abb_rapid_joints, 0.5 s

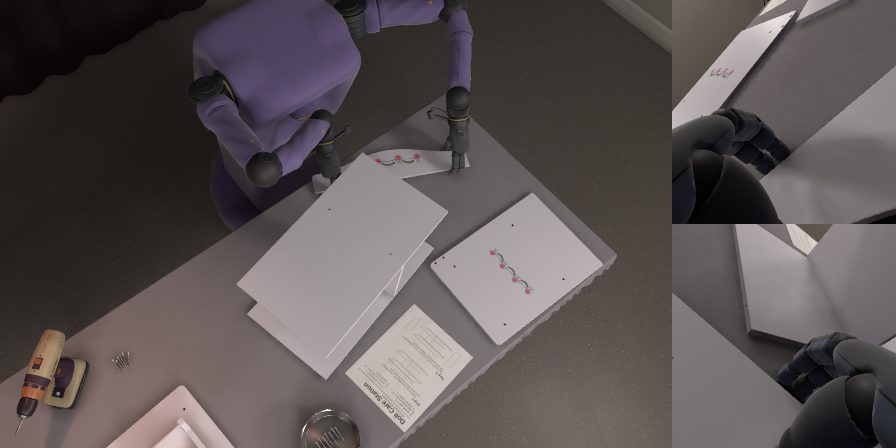R joints 117 10 -109 126 64 -100 143, 456 -50 13, 1 0 -100, 90 -44 1, 77, tips 17 -6 105, 26 86 106, 7 86 106. L joints 123 60 -121 104 77 -36 27, 619 296 13, 0 -1 -100, -91 42 -1, 73, tips 17 3 105, 26 -85 106, 7 -85 106. Torso joints 140. Camera 1208 -666 1641, -34 29 -89, 61 79 2
T_ROB_R: MoveAbsJ [116.8,9.8,-109.5,126.0,63.7,-100.2,143.2], vmax, fine, tool0;
T_ROB_R: g_MoveTo 76.9;
T_ROB_R: Set_thumb [16.9,-6.3,105.5];
T_ROB_R: Set_index [26.3,86.2,106.4];
T_ROB_R: Set_middle [7.2,86.2,106.4];
T_ROB_L: MoveAbsJ [122.8,60.3,-120.7,104.2,77.0,-36.1,26.7], vmax, fine, tool0;
T_ROB_L: g_MoveTo 72.9;
T_ROB_L: Set_thumb [16.7,3.2,105.1];
T_ROB_L: Set_index [26.3,-85.2,106.1];
T_ROB_L: Set_middle [7.2,-85.3,106.1];
Set_torso [139.6];

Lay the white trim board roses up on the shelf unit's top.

T_ROB_R: MoveAbsJ [116.6,9.9,-109.5,126.0,63.9,-99.8,143.0], vmax, fine, tool0;
T_ROB_R: g_MoveTo 57.5;
T_ROB_R: Set_thumb [16.9,-7.7,105.4];
T_ROB_R: Set_index [26.3,75.4,106.8];
T_ROB_R: Set_middle [7.2,75.4,106.8];
T_ROB_L: MoveAbsJ [122.1,60.3,-120.4,104.0,77.2,-36.4,26.2], vmax, fine, tool0;
T_ROB_L: g_MoveTo 50.2;
T_ROB_L: Set_thumb [16.6,-0.9,105.4];
T_ROB_L: Set_index [26.3,-75.5,106.9];
T_ROB_L: Set_middle [7.2,-80.9,106.8];
Set_torso [138.5];
